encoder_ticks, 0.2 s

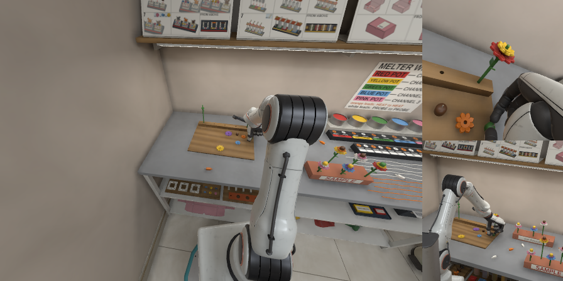R joints 15 25 105 -54 28 62, 679 -209 17, 0 0 -100, 72 -70 0, 2, tips 24 48 155, 26 81 157, 9 61 92, -14 58 82, -30 58 74. Torso joints 419. Base. Camera 23 146 689, 70 -8 -71, -12 -99 0
2214,2334,3242,1436,2361,2750,2,24,48,155,26,81,157,9,61,92,-14,58,82,-30,58,74,419,0,0,2048

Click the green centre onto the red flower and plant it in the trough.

2215,2313,3220,1490,2395,2671,0,25,57,151,27,73,153,9,62,90,-15,59,80,-30,59,73,419,0,0,2048
